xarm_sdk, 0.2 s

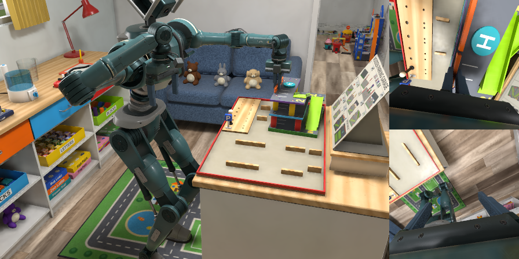R 239 -313 347, 0 -1 -100, -19 -98 1, 110. L 494 312 192, 1 0 -100, 100 2 1, 8. Base. Camera 794 -1301 800, -37 81 -46, 92 40 -3
right.set_servo_cartesian([238.8, -312.7, 347.1, 179.6, 0.2, -11.2])
right.set_gripper_position(850)
left.set_servo_cartesian([494.3, 311.5, 192.2, 179.5, 0.2, 91.2])
left.set_gripper_position(58)
base.move(0.0, 0.0, 0.0)

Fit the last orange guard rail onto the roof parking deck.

right.set_servo_cartesian([238.7, -312.4, 347.2, 179.6, 0.2, -11.2])
left.set_servo_cartesian([494.3, 311.6, 183.2, 179.6, 0.7, 91.2])
left.set_gripper_position(0)
base.move(0.1, -0.2, 0.0)
